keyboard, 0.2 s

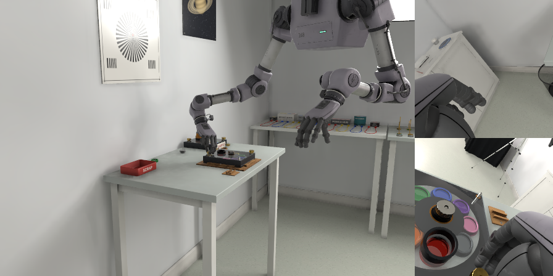R 9 374 1633, -2 100 0, 51 1 -86, 25, tips 15 27 124, 22 66 126, 5 67 125, -11 40 66, -27 38 60. L 343 219 1085, 0 100 0, 90 0 44, 96, tips 15 12 123, 26 -105 124, 5 -107 125, -16 -106 122, -40 -102 103. Base. Camera 434, 0 19 98, 100 0 0

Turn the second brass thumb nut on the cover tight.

R> f1 w1 q24
